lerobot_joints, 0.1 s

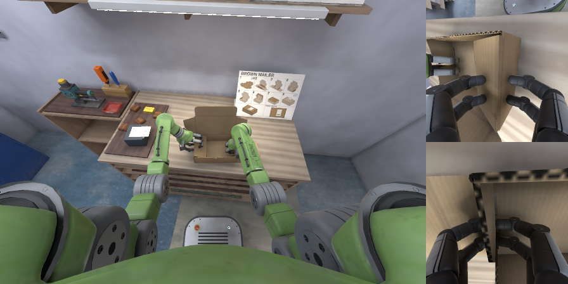R joints -9 -10 60 40 28 -95 -53, 534 -123 0, 18 1 -98, -1 100 0, 0, tips 19 -10 126, 18 3 126, -18 6 131, -18 -8 131. L joints 3 0 50 45 71 -118 -50, 527 101 59, 1 -53 -85, -1 85 -53, 33, tips 19 24 130, 18 -25 130, -18 -25 131, -18 24 131. Torso joints 737. Base. Head 0 57. Camera 80 13 775, 56 -1 -83, 0 -100 1
{"right_j1.pos": -8.8, "right_j2.pos": -9.9, "right_j3.pos": 59.6, "right_j4.pos": 39.6, "right_j5.pos": 27.9, "right_j6.pos": -95.1, "right_j7.pos": -53.2, "right_grip.pos": 0, "right_thumb_x.pos": 18.6, "right_thumb_y.pos": -10.1, "right_thumb_z.pos": 126.3, "right_index_x.pos": 18.4, "right_index_y.pos": 3.4, "right_index_z.pos": 126.0, "right_middle_x.pos": -18.4, "right_middle_y.pos": 5.9, "right_middle_z.pos": 130.8, "right_ring_x.pos": -18.4, "right_ring_y.pos": -8.3, "right_ring_z.pos": 131.1, "left_j1.pos": 3.4, "left_j2.pos": -0.3, "left_j3.pos": 50.4, "left_j4.pos": 44.6, "left_j5.pos": 71.0, "left_j6.pos": -117.6, "left_j7.pos": -49.7, "left_grip.pos": 26, "left_thumb_x.pos": 19.2, "left_thumb_y.pos": 23.8, "left_thumb_z.pos": 130.5, "left_index_x.pos": 18.4, "left_index_y.pos": -24.9, "left_index_z.pos": 130.5, "left_middle_x.pos": -18.4, "left_middle_y.pos": -25.1, "left_middle_z.pos": 130.9, "left_ring_x.pos": -18.4, "left_ring_y.pos": 23.8, "left_ring_z.pos": 130.8, "t1.pos": 737.0, "forward.pos": 0.0, "left.pos": 0.0, "turn_left.pos": 0.0, "pan.pos": 0.1, "tilt.pos": 57.0}

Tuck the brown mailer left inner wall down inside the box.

{"right_j1.pos": -8.8, "right_j2.pos": -10.3, "right_j3.pos": 58.2, "right_j4.pos": 39.8, "right_j5.pos": 27.0, "right_j6.pos": -92.6, "right_j7.pos": -54.0, "right_grip.pos": 0, "right_thumb_x.pos": 18.7, "right_thumb_y.pos": -5.0, "right_thumb_z.pos": 126.2, "right_index_x.pos": 18.4, "right_index_y.pos": -2.9, "right_index_z.pos": 124.6, "right_middle_x.pos": -18.4, "right_middle_y.pos": -5.0, "right_middle_z.pos": 123.9, "right_ring_x.pos": -18.4, "right_ring_y.pos": 3.3, "right_ring_z.pos": 124.2, "left_j1.pos": 4.1, "left_j2.pos": 0.4, "left_j3.pos": 49.9, "left_j4.pos": 43.5, "left_j5.pos": 73.0, "left_j6.pos": -117.6, "left_j7.pos": -50.3, "left_grip.pos": 14, "left_thumb_x.pos": 18.2, "left_thumb_y.pos": 19.8, "left_thumb_z.pos": 129.5, "left_index_x.pos": 18.4, "left_index_y.pos": -24.2, "left_index_z.pos": 130.4, "left_middle_x.pos": -18.4, "left_middle_y.pos": -24.6, "left_middle_z.pos": 131.0, "left_ring_x.pos": -18.4, "left_ring_y.pos": 23.8, "left_ring_z.pos": 129.8, "t1.pos": 736.2, "forward.pos": -0.2, "left.pos": 0.1, "turn_left.pos": 0.0, "pan.pos": 0.1, "tilt.pos": 56.9}
